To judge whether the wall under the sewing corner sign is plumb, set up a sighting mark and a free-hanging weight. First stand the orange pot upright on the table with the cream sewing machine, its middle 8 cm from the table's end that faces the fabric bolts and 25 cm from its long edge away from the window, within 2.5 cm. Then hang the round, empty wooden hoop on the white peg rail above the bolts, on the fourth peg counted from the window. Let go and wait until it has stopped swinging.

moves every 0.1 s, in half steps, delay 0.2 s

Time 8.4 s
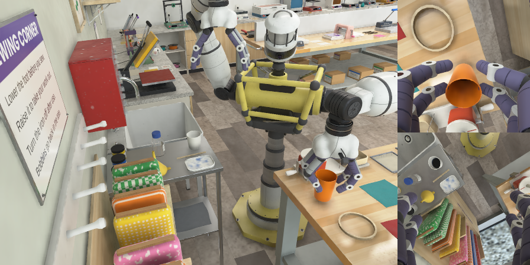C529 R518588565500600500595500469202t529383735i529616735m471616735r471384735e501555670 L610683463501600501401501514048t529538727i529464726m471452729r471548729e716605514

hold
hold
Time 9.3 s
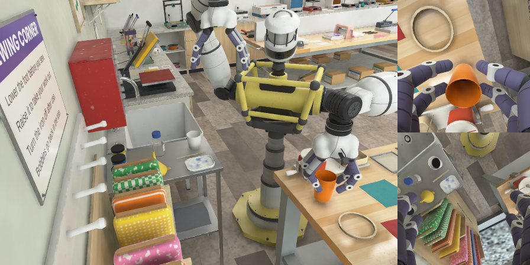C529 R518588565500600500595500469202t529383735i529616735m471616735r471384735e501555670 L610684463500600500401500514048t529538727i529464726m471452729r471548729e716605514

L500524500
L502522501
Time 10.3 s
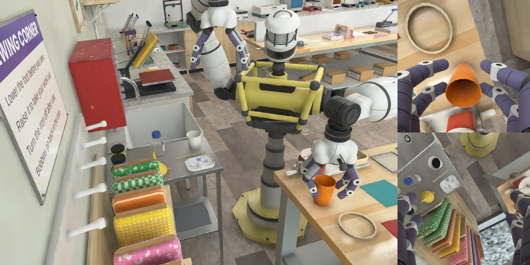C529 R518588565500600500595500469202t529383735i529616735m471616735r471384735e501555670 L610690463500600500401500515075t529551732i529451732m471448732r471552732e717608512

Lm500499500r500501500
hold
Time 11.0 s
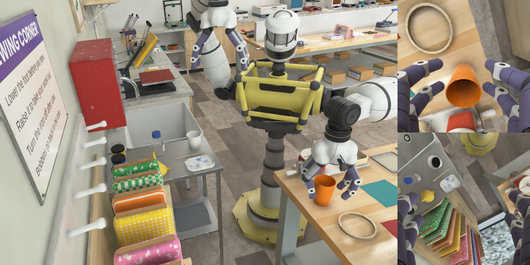C529 R518588564500600499595500468193t529391735i529609735m471609735r471391735e501555670 L611689463500600500401500514092t529559735i529441734m471441735r471559735e717608512

R457524446485518503500t500505500i500489500m500489500r500511500e435532477 L501456489500496500500
R451528436480522503500t500506500i500489500m500489500r500511500e430536477 L506456478500492500500t500494500i500506500m500506500r500494500
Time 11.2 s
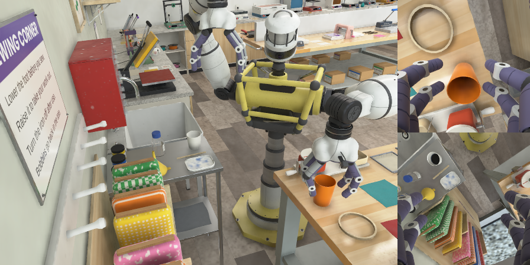C529 R515590559498600495593500463178t529397735i529601735m471601735r471399735e494557667 L610685463500600500401500514092t529559735i529441734m471441735r471559735e717605514

R445532426476522505500t500507500i500489500m500489500r500511500e440532484 L510462462500486500500t500488495i500512496m500512497r500488497
R445530426476522505500t500508500i500489500m500489500r500511500e447530488 L512476450500480500500t500488494i500512495m500512496r500488496
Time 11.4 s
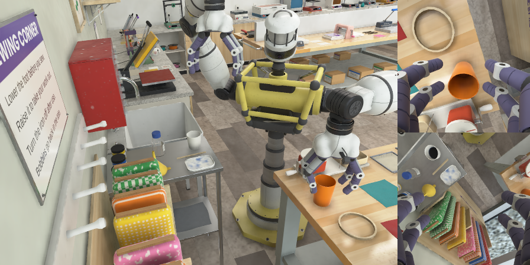C529 R509592553496599489590499456167t529401735i529594735m471594735r471406735e488561665 L611680461500600500401500512090t529558735i529442735m471441735r471559735e716604514

R446526424475522504500t500508500i500489500m500489500r500511500 L516492438500476500500t500490489i500511489m500511489r500489489
R446526421473520503500t500509500i500490500m500490500r500510500 L517506429500476500500t500489485i500513480m500514479r500486479
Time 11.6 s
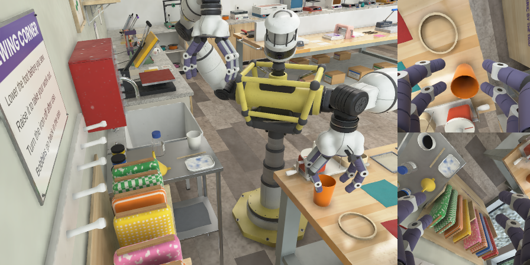C529 R504596545493598482586497449155t529406735i529587735m471587735r471413735e483564662 L612677456500600500400500505071t529548731i529452731m471451732r471549732e714604514

R443524422470520504500t500509500i500495500m500495500r500504500e473510512 L517520434498478499500t500488483i500511482m500512481r500488481
R443522422469520503500t500509500i500496500m500496500r500504500e476506519 L517532441498480499500t500490489i500510489m500510489r500490489
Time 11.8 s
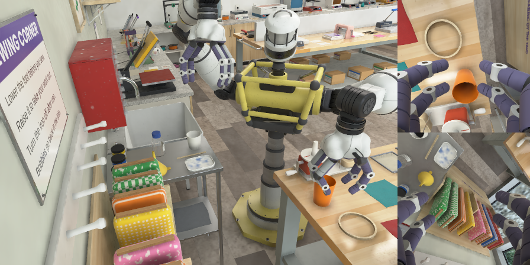C529 R498598536490596475582493443143t529412735i529580735m471580735r471420735e480566661 L614677449499600501400499496056t529541722i529460722m471459722r471541722e712605513

R445518426469518503500t500509500e477506517 L513542452497484498500t500495495i500507497m500507497r500493497
R449518428470518504500t500504500i500488500m500488500r500512500e478508515 L511550460497488498500
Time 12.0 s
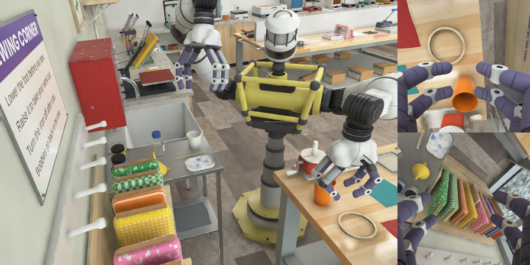C529 R492601527487593466577488438135t529418735i529578735m471578735r471422735e478567662 L616680443499600501401499488042t529533712i529466711m471466711r471534711e710607512

R456516439473514503500i500499500m500499500r500501500e475512509 L506556469497492498500t500498499
R464512450477512503500t500505500i500492500m500492500r500508500e465522501 L506556473497494501500t500506502i500502499m500502499r500498499
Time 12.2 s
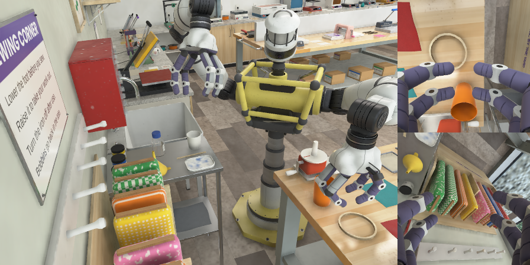C529 R488602521485591461574484435129t529422735i529577735m471577735r471423735e477568662 L617684439500600501401500484036t529531712i529470711m471470711r471530711e710608511

R474506465483508502500t500502500i500505500m500505500r500495500e469520501 L506552478497496501500t500499498i500505498m500505498r500495498
R484508475487504502500 L505542480t500499499i500501500m500501500r500499500
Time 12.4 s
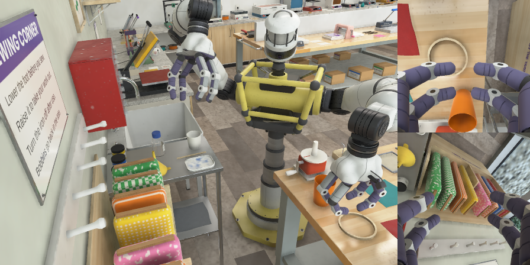C529 R484603515482587454571479432125t529422735i529572735m471572735r471428735e475569662 L617689436500600501402501482034t529531711i529471711m471471711r471529711e709610510

L504528489498498499500t500494497i500503499m500503499r500497499
L504516493t500497500i500498501m500498501r500502501
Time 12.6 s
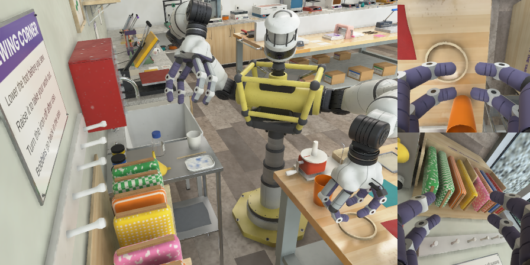C529 R481604510480584450569476431124t529425735i529574735m471574735r471426735e471572661 L618695433500600501402500480032t529532710i529474709m471474709r471526709e709614508

R499498502 Lr500502501
R498500499500500500500
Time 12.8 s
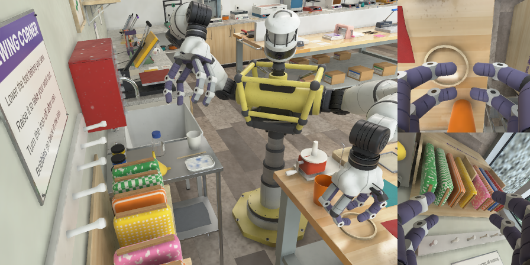C529 R481604510480584449569475432126t529424735i529576735m471576735r471424735e471572661 L618697433500600501402501480030t529529710i529474710m471474710r471526710e709615507

L500500500
hold
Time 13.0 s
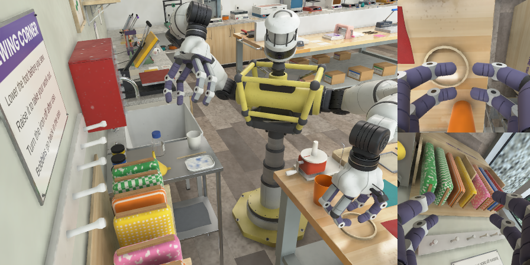C529 R481604510479583449569475432126t529424735i529576735m471576735r471424735e471571662 L618698432500600500402501480031t529529710i529473710m471473710r471527710e709615507

L500502500
L500506500
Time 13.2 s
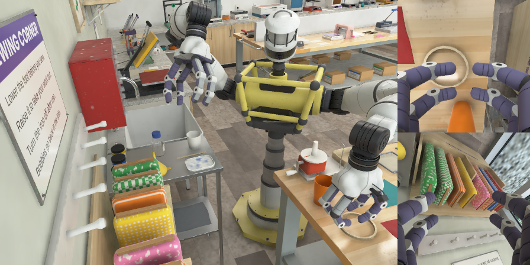C529 R480604510480584449569475432126t529424735i529576735m471576735r471424735e471572661 L618698432500600500402500480031t529529710i529472710m471472710r471528711e709615507

L500514500
L500524500
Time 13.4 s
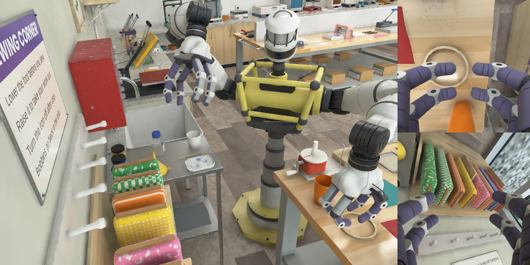C529 R481604510480584449569475432126t529424735i529576735m471576735r471424735e471572661 L618698432500600500402500480031t529529710i529472710m471472710r471528711e709615507

L499536502
L499542502e505510496
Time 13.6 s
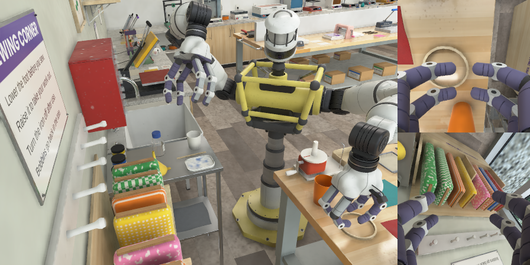C529 R481604510480584449569475432126t529424735i529576735m471576735r471424735e471572661 L618699432500600500402500480031t529529710i529472710m471472710r471528711e709615507

L499546502e505510496
L497540501e506514494
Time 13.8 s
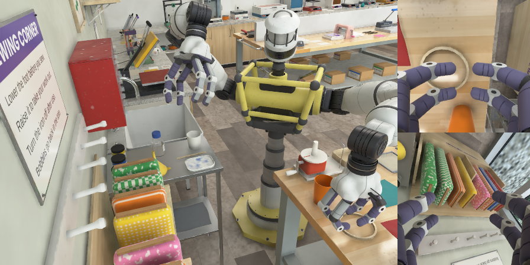C529 R481604510480584449569475432126t529424735i529576735m471576735r471424735e471572661 L618705432501600500402501480031t529529710i529472710m471472710r471528711e710617506

L500536500e510526490
L500528500e513530489
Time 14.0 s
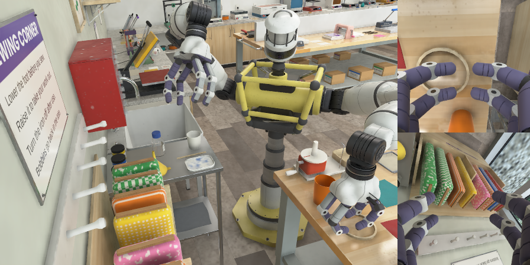C529 R481604510480584449569475432126t529424735i529576735m471576735r471424735e471571661 L618708433501600500402501480031t529529710i529472710m471472710r471528711e710617506

L500520500e512526491
L500512500
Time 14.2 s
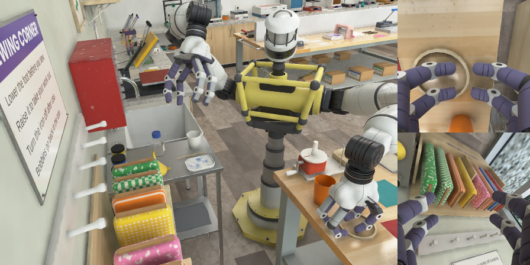C529 R480604510479584449569475432126t529424735i529576735m471576735r471424735e471571661 L618711433501600500402501480031t529529710i529472710m471472710r471528711e710620505

L500506500
L500504500
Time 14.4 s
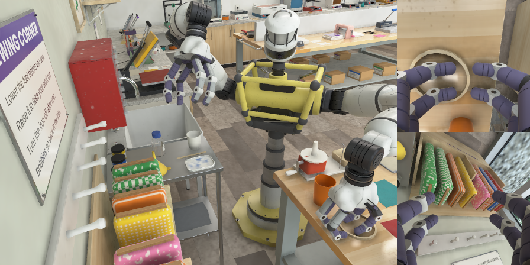C529 R481604510479584449569475432126t529424735i529576735m471576735r471424735e471571661 L618713433501600500402500480031t529529710i529472710m471472710r471528711e712623504

hold
Lt500495500i500505500m500505500r500495500
L500504500
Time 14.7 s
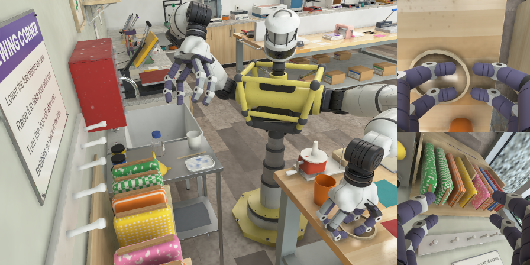C529 R481604510480584449569475432126t529424735i529576735m471576735r471424735e471571661 L618714433500600500402500480031t529529710i529472710m471472710r471528710e712623504

Lt500495500
Lt500497500i500505500m500505500r500496500
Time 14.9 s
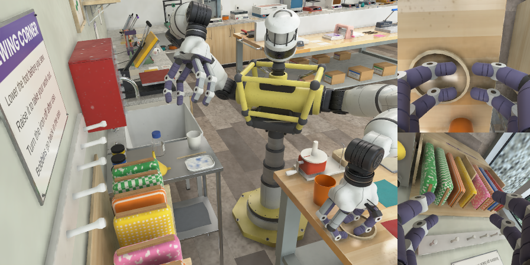C529 R481604510480584449569475432126t529424735i529576735m471576735r471424735e471571661 L618714433500600500402500480024t529525710i529476710m471476710r471524710e712623504

Lr500496500
Lt500497500i500504500m500504500r500496500
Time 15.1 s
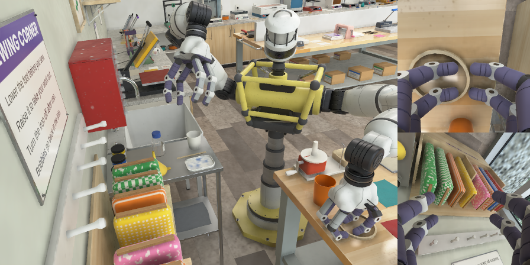C529 R481604510480584449569475432126t529424735i529576735m471576735r471424735e471571661 L618714433500600500402500480021t529523710i529477710m471477710r471523710e712623504

Lt500497501i500504501m500504501r500496501
Lt500496501i500504501m500504501r500496501
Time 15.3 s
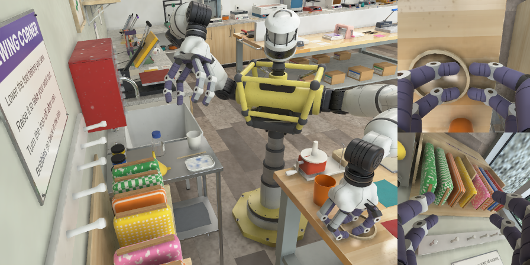C529 R481604510480584449569475432126t529424735i529576735m471576735r471424735e471571661 L618714433500600500402500480017t529522710i529480710m471480710r471520710e712623504

Lt500496500i500505500m500505500r500496500
Lt500496500i500505500m500499500r500501500
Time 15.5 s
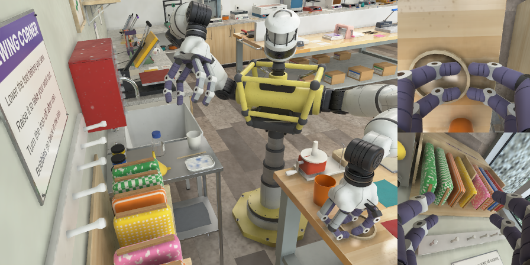C529 R481604510480584449569475432126t529424735i529576735m471576735r471424735e471571661 L618714433500600500402500480012t529520710i529482711m471482711r471519710e712623504

Lt500496500i500500499
Lt500501500i500501499m500502499r500498499
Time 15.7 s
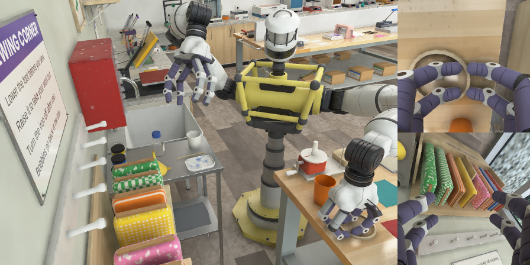C529 R481604510480584449569475432126t529424735i529576735m471576735r471424735e471571661 L618713433500600500402500480008t529517711i529484711m471483711r471518711e712623504

Lt500499499i500504498m500506498r500495498
Lt500498498i500508497m500509497r500492497
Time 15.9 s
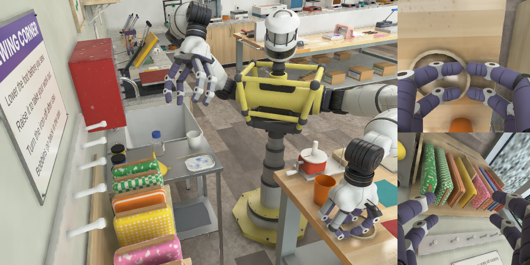C529 R481604510479584449569475432126t529424735i529576735m471576735r471424735e471571661 L618713433500600500402500480006t529516711i529484711m471481711r471519711e712623504

R500500500 Lt500496497i500509496m500509496r500491496
Li500508496
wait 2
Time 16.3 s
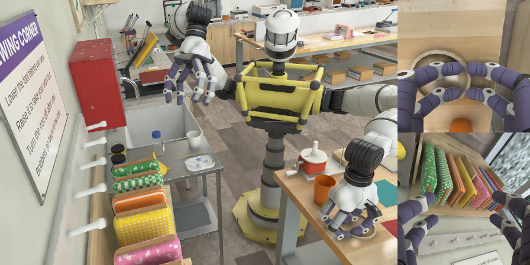C529 R481604510480584449569475432126t529424735i529576735m471576735r471424735e471571661 L618714433500600500402500480006t529517710i529485711m471483711r471518710e712623504

R497500494497502501500 L500500500
R491502483494504499500 L500496500
R483502470488506498500 L500482500
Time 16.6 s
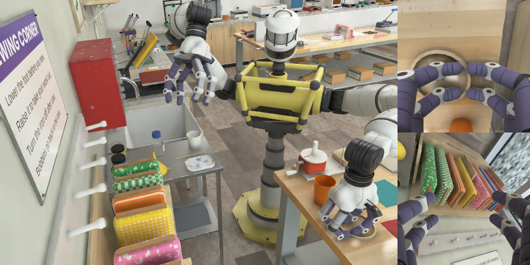C529 R481604510480584449569475432126t529424735i529576735m471576735r471424735e471571661 L618714433500600500402501480006t530517710i529485710m471483711r471518710e712623504

R475500458480508498500 L498466499501498503500
R469500446473510499500e484508507 L500444500503498504500
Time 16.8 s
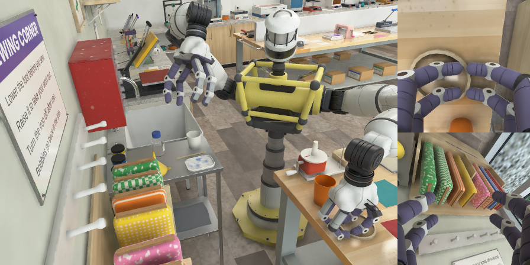C529 R480604509479583448568474431126t529424735i529576735m471576735r471424735e471571661 L618713433501600500402501480006t530517710i529485710m471483711r471518710e712623504

R467498433467510497500e483510509 L501428498505498503500
R466498426464510496500e480512507 L501412498507500504500
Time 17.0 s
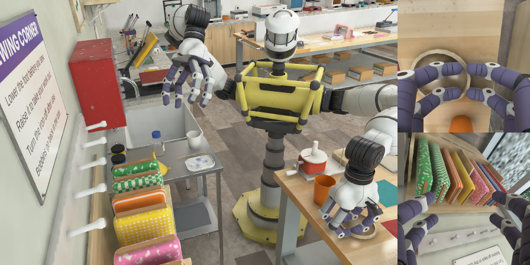C529 R476604503478579442565468431126t529424735i529576735m471576735r471424735e469573661 L618709433499600500402500479006t530517710i529485711m471483711r471518710e712622504

R468496427462508495500e477514508 L498406499509498505500
R475492431460506494500e475514511 L492406507510498506500
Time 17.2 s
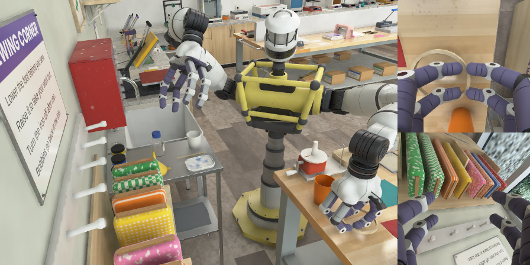C529 R474603497476574437562462432126t529424735i529576735m471576735r471424735e468573661 L618703433498600502402499479006t530517710i529485711m471483711r471518710e712620505

R483488436459502491500e475514511 L480414514514496508500
R490488440460500489500 L464428523517496510500
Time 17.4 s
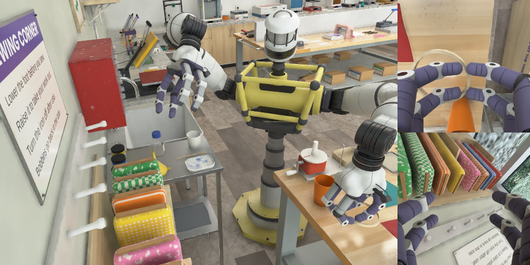C529 R470603489475566429559452435126t529424735i529576735m471576735r471424735e466575661 L618693432496600504402497478006t530517710i529485711m471483711r471518710e711618506

R498488442458496488500e462526506 L452440533523494513500
R509488448460492489500e451538502 L437456543528494516500
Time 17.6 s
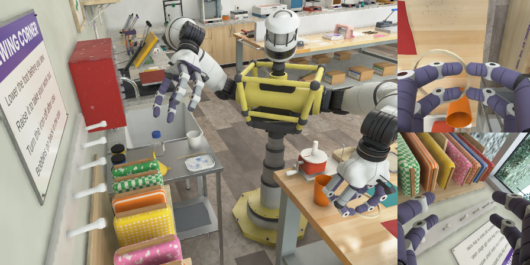C529 R468601480476555420555439443126t529424735i529576735m471576735r471424735e464577661 L615682435492599510403494476006t530517710i529485711m471483711r471518710e706616506

R514488455463490488500e452540503 L427464548531492518500
R527488460465486485500e460534505 L419468553534492521500
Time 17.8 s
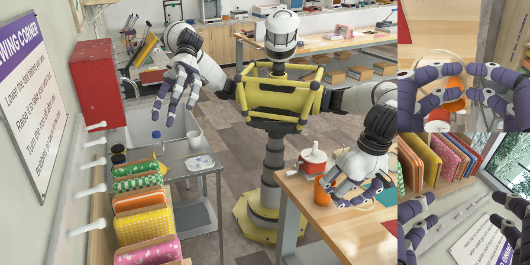C529 R468599475478547414553432449126t529424735i529576735m471576735r471424735e462578661 L611677438488598516404492475006t530517710i529485711m471483711r471518710e704616506

R537490468466482483500e462532506 L421466554534492521500
R547494478468478484500e458538506 L420462552535492524500
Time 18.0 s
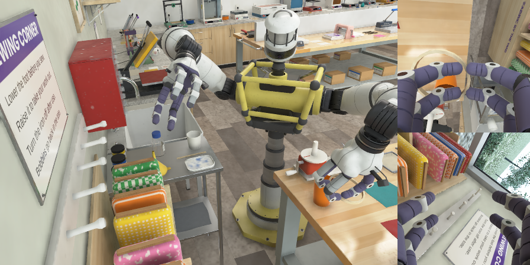C529 R470598470483537409552425460126t529424735i529576735m471576735r471424735e457582660 L604673443481595525405489471006t530517710i529485711m471483711r471518710e700617505

R550498485472474484500e451550502 L419460551536492522500
R557504493475472484500e442566497 L422458548536492522500
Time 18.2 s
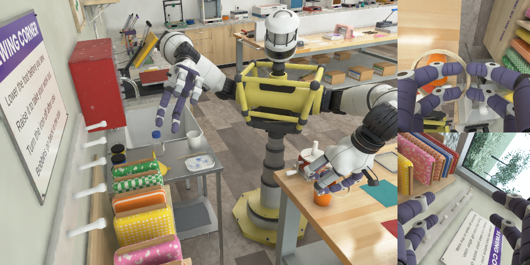C529 R474596466489527404549418471126t529424735i529576735m471576735r471424735e454585661 L595669449473590535407485467006t530517710i529485711m471483711r471518710e696620504

R564508501478470483500 L422454545535492524500
R573514513480468482500 L423450544535490524500
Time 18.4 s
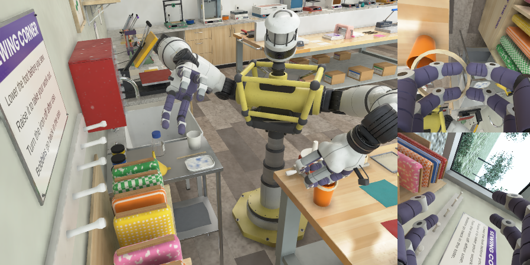C529 R480595464500516401545412486126t529424735i529576735m471576735r471424735e447592660 L585663455464581546410482461006t530517710i529485711m471483711r471518710e691623502

R573516518484466484500 L425450540535490524500
R576524529488462484500 L426448538535492524500e484528491
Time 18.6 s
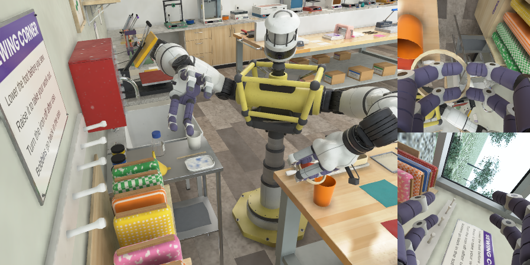C529 R486596464508511401541409494126t529424735i529576735m471576735r471424735e444596660 L578659459458574552412480458006t530517710i529485711m471483711r471518710e689625502

R579530535490460485500 L425444536536492525500
R578534544494460485500 L429442533536490525500
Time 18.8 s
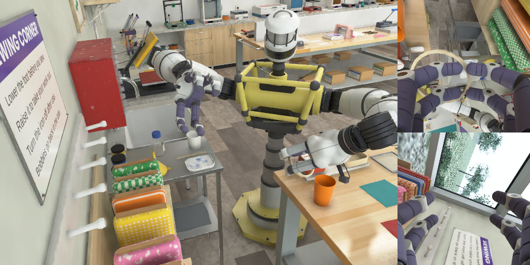C529 R494597466519505402536407502126t529424735i529576735m471576735r471424735e438605659 L571653464451565558415479452006t530517710i529485711m471483711r471518710e687628501

R580544550498460487500 L428442530536490525500
R579546556501462489500e503482520 L435442525535490524500
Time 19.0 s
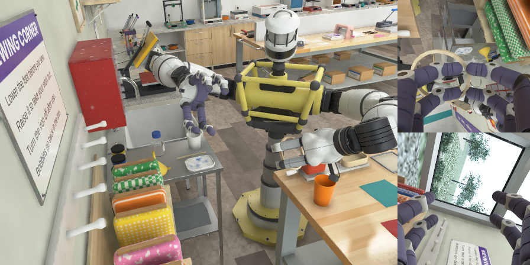C529 R502599470531501405531405510126t529424735i529576735m471576735r471424735e435610659 L563647468445554564418478448006t530517710i529485711m471483711r471518710e685630500

R573554562505462491500e509474517 L433438524534490526500
R566558562507464492500e516464516 L435440521535490524500
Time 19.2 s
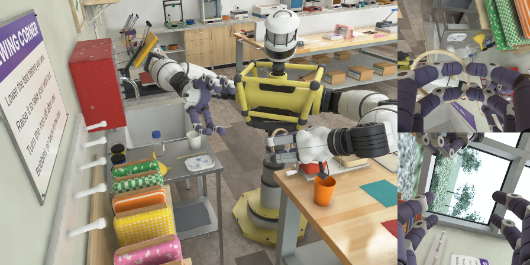C529 R513604476546497411523404515126t529424735i529576735m471576735r471424735e433610662 L553639472438538568422478441006t530517710i529485711m471483711r471518710e683635499

R566556562510464494500e521462512 L439440518535490524500
R553548553509470496500e518470505 L448450514529492521500
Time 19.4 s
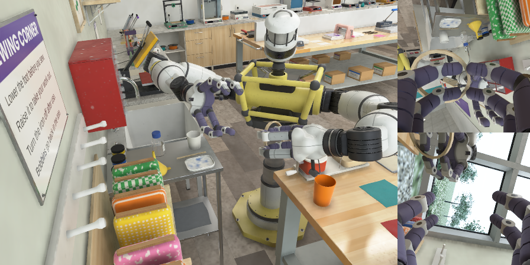C529 R518608481554497416519403516126t529424735i529576735m471576735r471424735e433610663 L548633474434529569425478438006t530517710i529485711m471483711r471518710e683636498

R542540544510476499500e517472503 L457460510524492518500
R531528531506482501500e512480500 L471472507518494513500t500496498m500509495r500493497
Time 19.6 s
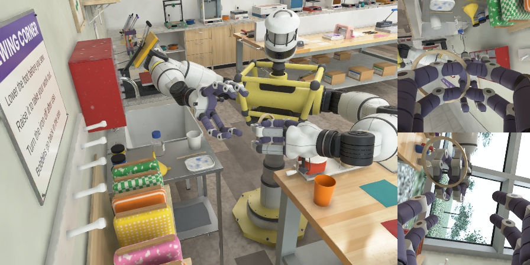C529 R526614488563497422515402516126t529424735i529576735m471576735r471424735e434608665 L542626476431516570428480433006t530517710i529485711m471483711r471518710e682640497

R522518522503486502500e511484497 L484482505511496509500
R510510510 L489492503
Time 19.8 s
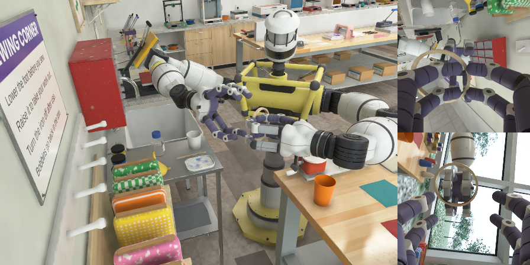C529 R530618493569498427512402514126t529424735i529576735m471576735r471424735e434606665 L537621477429507570431481431006t530517710i529485711m471483711r471518710e681642497

L496500500503498502500
hold
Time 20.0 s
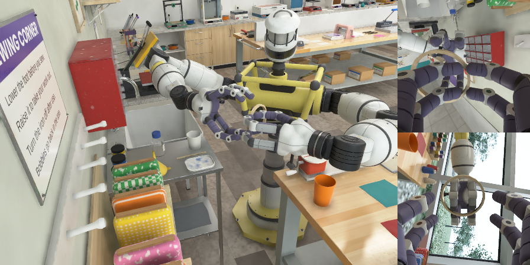C529 R532621496572499431512402513126t529424735i529576735m471576735r471424735e435606665 L535619478428502569432482429006t530517710i529485711m471483711r471518710e681644496

hold
R505500496
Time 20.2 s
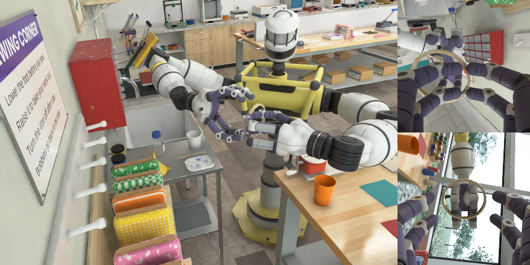C529 R533621496573500431512402513126t529424735i529576735m471576735r471424735e435605665 L534618478427501569432483429006t530517710i529485711m471483711r471518710e681644496

R508500491
R516500484
